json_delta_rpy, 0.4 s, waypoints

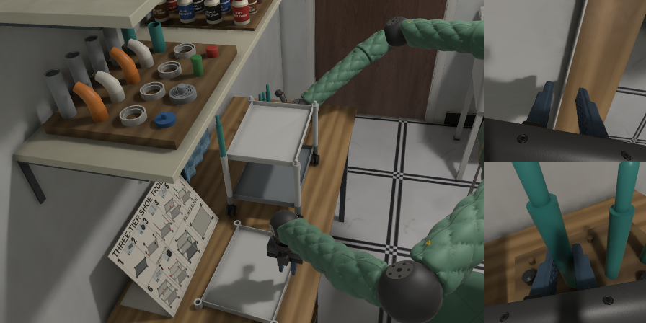R 995 -342 102, 90 -18 -40, -20 -98 0, 20. L 698 394 67, 0 0 -100, -100 6 0, 30. Base. Camera 446 1259 1298, 29 -70 -65, -95 -30 -10

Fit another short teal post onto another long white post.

{"right": {"position": {"x": -82.3, "y": 39.0, "z": 135.7}, "rotation": {"roll": 0.4, "pitch": 0.2, "yaw": 9.4}, "grip": 0.00}, "left": {"position": {"x": -0.4, "y": -0.2, "z": 0.1}}}
